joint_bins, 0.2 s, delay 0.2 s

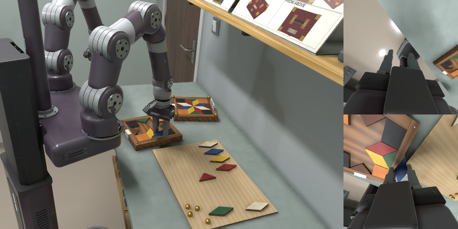R joints -16 15 42 106 -3 17 -7, 355 -106 75, 0 -2 -100, 43 -90 2, 34. L joints 35 16 16 119 1 28 -18, 325 370 159, 1 0 -100, 30 -95 0, 42. Torso joints 773. Base. Camera -314 -972 756, 56 67 -48, 79 -61 6

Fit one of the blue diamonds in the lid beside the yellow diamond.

108 136 126 119 125 132 142 79 128 128 128 128 128 128 128 114 128 128 128 128
